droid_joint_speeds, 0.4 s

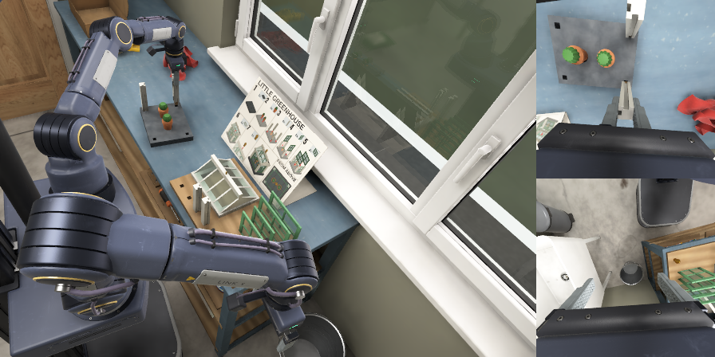R joints 2 4 -20 104 -19 66 -15, 361 -391 1107, 0 0 -100, 0 100 0, 110. L joints 52 56 15 40 -28 71 -42, 461 666 917, 0 0 -100, 3 100 0, 22. Torso joints 589. Base. Camera 141 -576 1845, 38 53 -76, 90 -42 16

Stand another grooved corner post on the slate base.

[0.00, 0.00, 0.00, 0.00, 0.00, 0.00, 0.00, 0.00, 0.00, 0.04, 0.00, -0.01, 0.00, -0.03, -0.02, 0.90, 0.000, 0.000, 0.000, 0.000]
